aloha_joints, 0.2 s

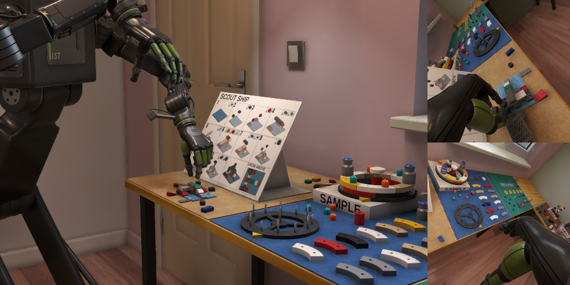R joints 75 43 -57 117 -125 99 -120, 492 -166 347, 0 0 -100, 100 0 0, 96, tips 15 -12 123, 21 106 124, 4 106 125, -13 107 122, -28 104 102. L joints 45 47 -79 110 28 -50 45, 437 129 55, 1 1 -100, -87 49 0, 10, tips 15 -29 125, 15 -65 125, 6 -44 74, -10 -40 66, -21 -39 59. Torso joints 469. Base. Camera 1139 -1252 416, -41 89 -17, 91 42 -1
[0.787, 0.827, -1.371, 1.921, 0.487, -0.880, 0.787, 0.11, 0.015, -0.029, 0.125, 0.015, -0.065, 0.125, 0.006, -0.044, 0.074, -0.010, -0.040, 0.066, -0.021, -0.039, 0.059, 1.300, 0.754, -0.991, 2.039, -2.187, 1.724, -2.098, 1.00, 0.015, -0.012, 0.123, 0.021, 0.106, 0.124, 0.004, 0.106, 0.125, -0.013, 0.107, 0.122, -0.028, 0.104, 0.102, 0.469, 0.000, 0.000, 0.000]

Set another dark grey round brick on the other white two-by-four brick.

[0.798, 0.816, -1.373, 1.913, 0.500, -0.880, 0.775, 0.11, 0.015, -0.029, 0.125, 0.015, -0.065, 0.125, 0.006, -0.044, 0.074, -0.010, -0.040, 0.066, -0.021, -0.039, 0.059, 1.300, 0.754, -0.992, 2.039, -2.187, 1.723, -2.099, 1.00, 0.015, -0.012, 0.123, 0.021, 0.106, 0.124, 0.004, 0.106, 0.125, -0.013, 0.107, 0.122, -0.028, 0.104, 0.102, 0.469, 0.000, 0.000, 0.000]
